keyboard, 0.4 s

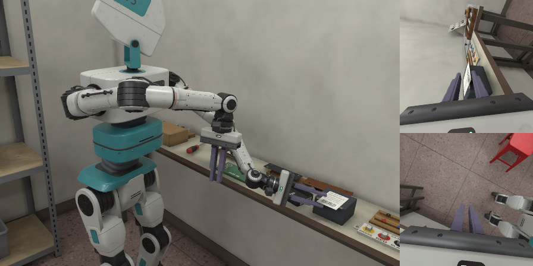R 75 521 990, -7 99 -12, -89 -1 45, 14. L 477 632 1059, 95 15 -28, -22 95 -22, 32. Base. Camera 1518, 1 34 94, 100 -4 0

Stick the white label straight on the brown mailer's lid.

R> a32 r9 w2 k2 q2 L> a2 r2 s2 x32
